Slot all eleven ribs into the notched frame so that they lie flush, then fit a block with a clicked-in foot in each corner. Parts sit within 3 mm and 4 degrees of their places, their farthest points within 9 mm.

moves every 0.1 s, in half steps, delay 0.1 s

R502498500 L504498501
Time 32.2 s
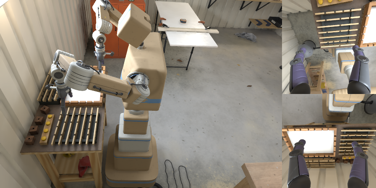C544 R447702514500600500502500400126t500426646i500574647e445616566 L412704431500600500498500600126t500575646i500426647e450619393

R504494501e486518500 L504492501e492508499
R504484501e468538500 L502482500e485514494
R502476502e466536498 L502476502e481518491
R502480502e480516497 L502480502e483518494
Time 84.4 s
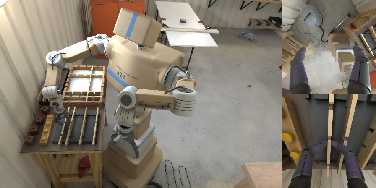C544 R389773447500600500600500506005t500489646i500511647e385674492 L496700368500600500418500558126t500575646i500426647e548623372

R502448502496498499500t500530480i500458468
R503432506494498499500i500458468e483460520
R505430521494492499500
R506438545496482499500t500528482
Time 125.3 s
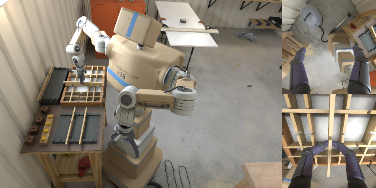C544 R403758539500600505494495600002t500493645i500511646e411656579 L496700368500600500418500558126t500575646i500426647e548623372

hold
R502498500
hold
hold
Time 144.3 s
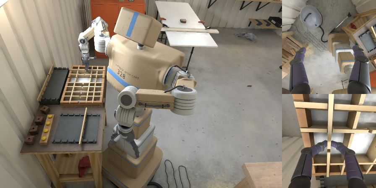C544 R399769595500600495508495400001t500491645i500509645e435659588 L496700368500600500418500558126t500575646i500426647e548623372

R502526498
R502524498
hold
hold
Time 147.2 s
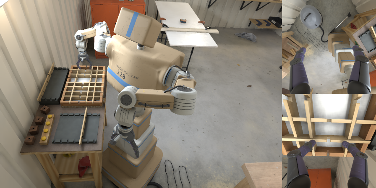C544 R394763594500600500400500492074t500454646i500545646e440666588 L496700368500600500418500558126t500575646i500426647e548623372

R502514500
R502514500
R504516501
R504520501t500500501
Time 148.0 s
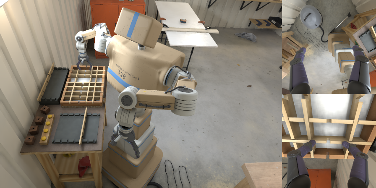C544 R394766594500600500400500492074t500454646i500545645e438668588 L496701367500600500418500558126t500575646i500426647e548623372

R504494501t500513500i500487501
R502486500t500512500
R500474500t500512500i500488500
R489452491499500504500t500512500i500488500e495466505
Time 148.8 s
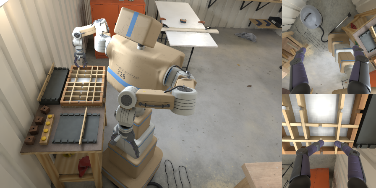C544 R383755586492600499401492492025t500478646i500520647e437662588 L496701368500600500418500558126t500575646i500426647e548623372

R417496437498500518500t500515494i500480492
R423496438498500518500t500502499i500498499
R424496436498500518500t500511496i500484494
R424496436500500518500t500494503i500508504
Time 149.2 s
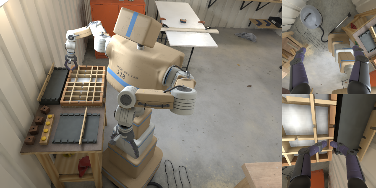C544 R367755574481598498402481492009t500486644i500512644e430665586 L496700368500600500418500558126t500575646i500426647e548623372

R422496435500500518500i500507503e453526476
R422496435497500520500e453524474
R421496437497500520500e451516472
R420500445498500516500e444508467
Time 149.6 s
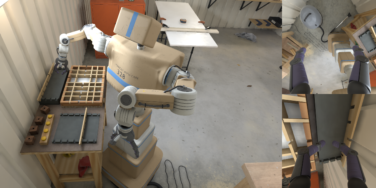C544 R349755560468595497405468493019t500482646i500517646e420669582 L496700368500600500418500558126t500575646i500426647e548623372

R421502454498500512500e439506460
R427504468499500510500
R438506482
R459504493
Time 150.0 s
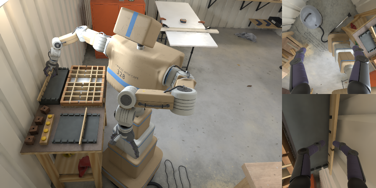C544 R330757551461592497408461493020t500481646i500518646e405670572 L496700368500600500418500558126t500575646i500426647e548623372

R478500497
R492498501
hold
hold
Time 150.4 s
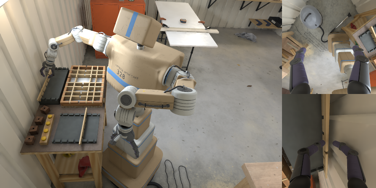C544 R327757551461592497408461493020t500481646i500518646e402669569 L496700368500600500418500558126t500575646i500426647e548623372

hold
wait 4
R506494501
hold
R504496501
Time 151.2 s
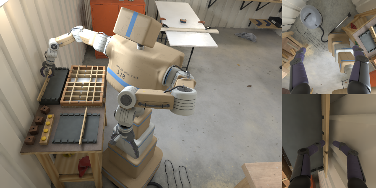C544 R327757551461592497408461493020t500481646i500518646e402669569 L496700368500600500418500558126t500575646i500426647e548623372

hold
R502498500
R504510501
R501520504502500500500e493514489
R496516512502502502500e509548491
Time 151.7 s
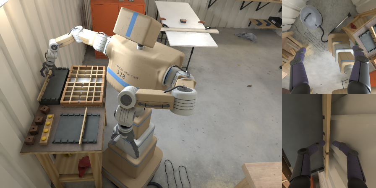C544 R327759551461592497408461493020t500481646i500518646e402669569 L496700368500600500418500558126t500575646i500426647e548623372

R504520502500500498500e518580484
R513518494500498484500e493560463
R512508498503500474500e459532440
R510496497503500474500e454516438
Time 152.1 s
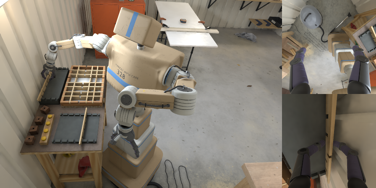C544 R327763552467594497406467493020t500481646i500518646e403681565 L496700368500600500418500558126t500575646i500426647e548623372

R511496495500500484500e473508460
R508496497
R506496501500500500500
Ri500499500
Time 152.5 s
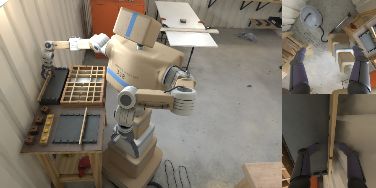C544 R329764551477597498403477493021t500481646i500519647e397683557 L496700368500600500418500558126t500575646i500426647e548622372

hold
Rt500505500i500499500
R502496500
Rt500505500
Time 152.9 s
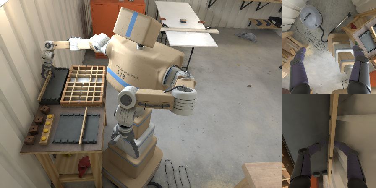C544 R329764551477597498403477492017t500485646i500519647e397683557 L496700368500600500418500558126t500575646i500426647e548623372

Rt500505500
Rt500505500
Rt500505500i500499500
Rt500505500
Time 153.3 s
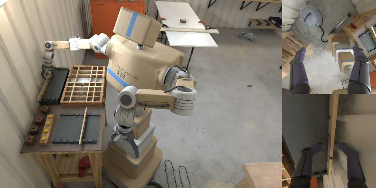C544 R329764551477597498403476492012t500490646i500519647e397683557 L496700368500600500418500558126t500575646i500426647e548623372

Rt500501500i500497499
Rt500503498i500492497
Rt500506496i500486495
Rt500508496i500484494
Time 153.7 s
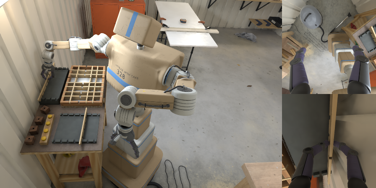C544 R328764551476597498403476492006t500494645i500517646e397683557 L496700368500600500418500558126t500575646i500426647e548623372

hold
Rt500507496i500485494
R504494501
hold
R502494500t500507497
hold
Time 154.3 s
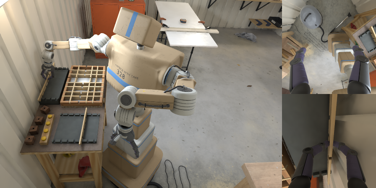C544 R328764551477597498403476492004t500495644i500515646e397683557 L496700368500600500418500558126t500575646i500426647e548623372

R502496500500500502500
R504494501
R504490501500500500500
R504484501500500498500
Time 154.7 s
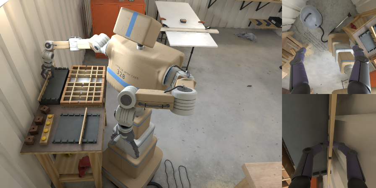C544 R328763551476597498403476492004t500494645i500515646e397683557 L496700368500600500418500558126t500575646i500426647e548623372

R506484499501500496500
R510484499501500494500
R510486501
R508490503500500498500
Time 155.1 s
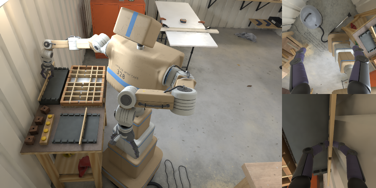C544 R329761551479598498403479492004t500494645i500515646e396681556 L496700368500600500418500558126t500575646i500426647e548623372

hold
R504496501
hold
hold
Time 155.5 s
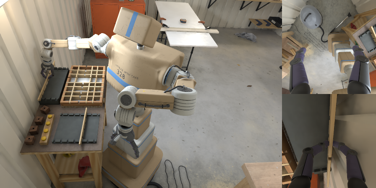C544 R329761551480598499402480492004t500494645i500515646e395681556 L496700368500600500418500558126t500575646i500426647e548623372

hold
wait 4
R505492509
R506486517
R507482527
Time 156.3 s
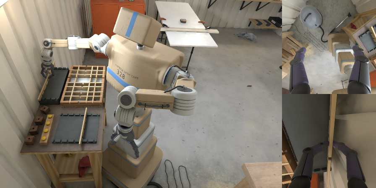C544 R329760552480598499402480492004t500494645i500515646e395681556 L496700368500600500418500558126t500575646i500426647e548623372

R506480533
R505478537
R506478535
R507482527
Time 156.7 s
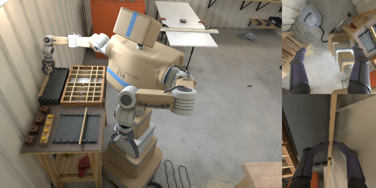C544 R329757559480598498402480492004t500494645i500515646e396678559 L496700368500600500418500558126t500575646i500426647e548623372

R506486519
hold
hold
hold
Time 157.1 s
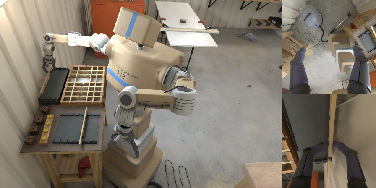C544 R330755563480598498402480492004t500494645i500515646e395675560 L496700368500600500418500558126t500575646i500426647e548623372

hold
hold
R514492502494500499500t500516491i500476488
R526488499490500497500t500526483i500462476
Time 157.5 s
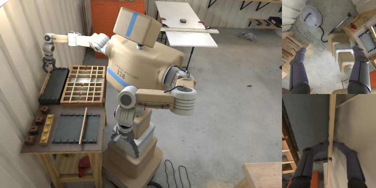C544 R330755563480598497402480492003t500494645i500514645e396675560 L496700368500600500418500558126t500575646i500426647e548623372

R555490495492498497500t500529480i500459472
R586494493497498496500i500459472e567530557
R605496495499500494500e577520562
R614496493499500494500e581504561
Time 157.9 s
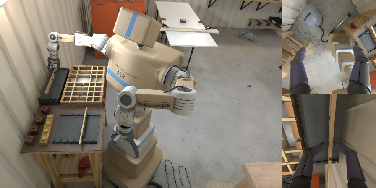C544 R342754562483598494402482492002t500496644i500514645e404679568 L496700368500600500418500558126t500575646i500426647e548623372

R616498491499500494500e578494554
R616500489499500492500e572482548
R612502488499500492500e565468543
R612502488499498492500e564460538
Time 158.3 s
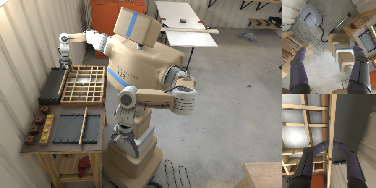C544 R366755559487599494401487492002t500496644i500514645e422678580 L496700368500600500418500558126t500575646i500426647e548623372

R612502488499498492500e558450534
R612502488499500492500e553442529
R600502489499500494500e544444522
R580504492499500494500e528454514
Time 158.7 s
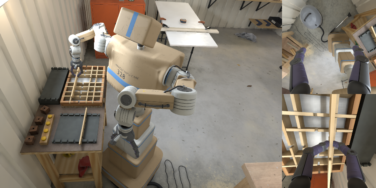C544 R390756557492600495401491492002t500496644i500514645e435668587 L496700368500600500418500558126t500575646i500426647e548623372

R553510495e513472506
R527512497e502490500
R510508499e496494499
Re498500500
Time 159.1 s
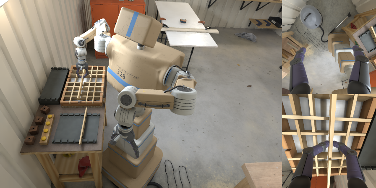C544 R399758556494600495401494492002t500496644i500514645e440662589 L496700368500600500418500558126t500575646i500426647e548623372

hold
R504496501498500500500
hold
hold
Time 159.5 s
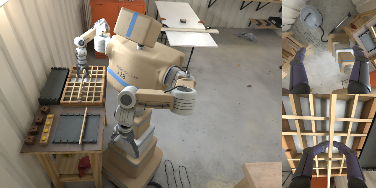C544 R399758556494600494401494492002t500496644i500514645e440662589 L496700368500600500418500558126t500575646i500426647e548623372

hold
hold
R500498500
hold
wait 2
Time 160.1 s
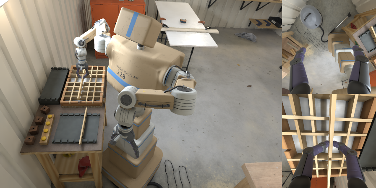C544 R399759556494600494401494492002t500496644i500514645e439662589 L496700368500600500418500558126t500575646i500426647e548623372

hold
Rt500527482i500458471
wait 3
R504498502500500502500e504494502
R504504502498500504500e504494501
R504520502498500504500e496496499
R504536502e486502498
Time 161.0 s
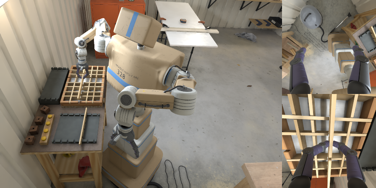C544 R399759556493600493401493492002t500495644i500514645e440661589 L496700368500600500418500558126t500575646i500426647e548623372

R504538501e480508495
R502528500e484508496
R502514500e488504496
R502504500
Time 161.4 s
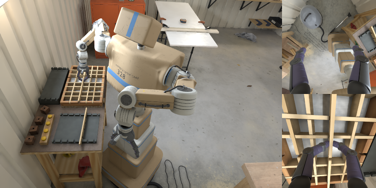C544 R399767556492599493401492492002t500495644i500514645e436662588 L496700368500600500418500558126t500575646i500426647e548623372

hold
hold
R502506500t500529480i500457469
R502516500t500530479i500455467
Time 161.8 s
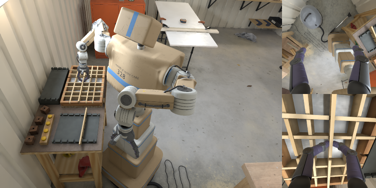C544 R399767556492599493401492492002t500495644i500514645e436662588 L496700368500600500418500558126t500575646i500426647e548623372

R502520500
R502522500i500455467
R502520500t500530478
R502520502
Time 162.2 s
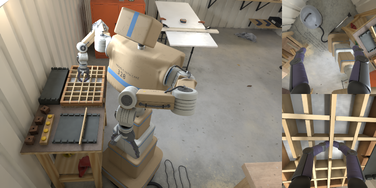C544 R399770556492599493401491492001t500496643i500514645e436664588 L496700368500600500418500558126t500575646i500426647e548623372

hold
hold
hold
hold
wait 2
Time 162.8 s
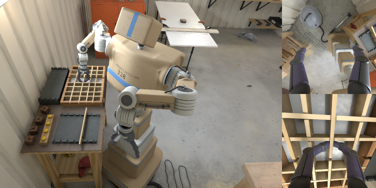C544 R399771556492599493401491492001t500496643i500514645e436665588 L496701368500600500418500558126t500575646i500426647e548623372

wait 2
R502502500t500517490i500471485
R502492500t500502499i500496499
R500484500502500496500t500498500i500501500
R501472496507496493500t500497500i500503500
R501456478509484491500t500490500i500506500
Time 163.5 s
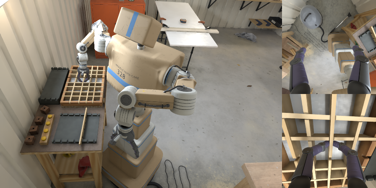C544 R399770556493600493401493492005t500494644i500516646e435663588 L495700368500600500418500558126t500575646i500426647e548623372

R502452456511468491500t500487501i500508501
R500468436509450493500i500503501
R500488423502438496500t500494501i500500501e424508464
R501496415500430498500t500498501
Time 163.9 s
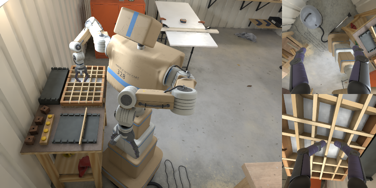C544 R398762548499600500405499470024t500481645i500522646e422658584 L496700368500600500418500558126t500575646i500426647e548623372

R499496415500430500500e408498444
R501496415500432500500e400484429
R501498415500432500500e404486415
R503498416500432500500e417496411
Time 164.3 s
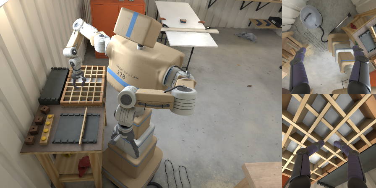C544 R398762529500600500432500427025t500479646i500521647e403658572 L496700368500600500418500558126t500575646i500426647e548623372

R505498414498432500500
R511498419498434500500
R515498417498430500500
R521498418500430500500
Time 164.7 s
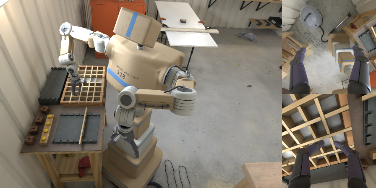C544 R398762511500600500476500403025t500479646i500521647e387659553 L496700368500600500418500558126t500575646i500426647e548622372

R526498421500432500500
R533496420500432500500
R536496422500432500500
R536498424500434500500
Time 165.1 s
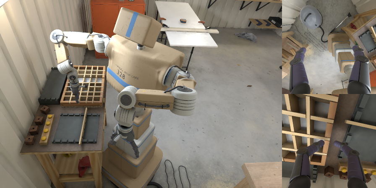C544 R403762494500600500528500404025t500479646i500521647e379661531 L496700368500600500418500558126t500575646i500426647e548622372

R534498422500432500500
R534498422500432500500
R534498422498432500500e513498401
R536498424498434500500
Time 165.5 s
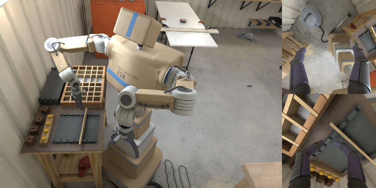C544 R411762475500600500575500434025t500479646i500521647e379663504 L496700368500600500418500558126t500575646i500426647e548622372

R536496422500432500500
R534496424500432500500
R534498428500434500500
R528506437498444500500
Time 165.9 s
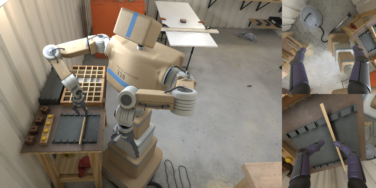C544 R418762458500600500598500479025t500479646i500521647e385663485 L496700368500600500418500558126t500575646i500426647e548622372

R522514452498458500500
R514518474500476500500
R505518491500488500500
R502510500
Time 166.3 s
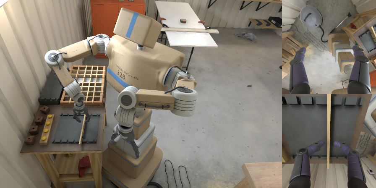C544 R421765449500600501600500505025t500479646i500521647e389665479 L496700368500600500418500558126t500575646i500426647e548622372

hold
hold
hold
hold
R498514500t500505500i500495500
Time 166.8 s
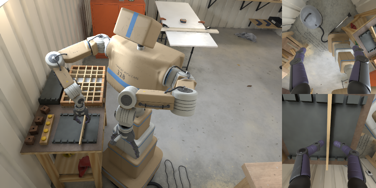C544 R421767449500600500600500507025t500479646i500521647e389666479 L496700368500600500418500558126t500575646i500426647e548622372

R496528499
R498528500t500505500i500495500
R500520502t500505500i500495500
R502510502t500505500i500495500
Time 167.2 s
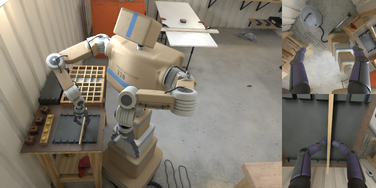C544 R421772448500600501600500507015t500484646i500516647e390669479 L496700368500600500418500558126t500575646i500426647e548622372

Rt500505500i500495500
Rt500505500i500495500
Rt500501500i500499500
Rt500512494i500481491
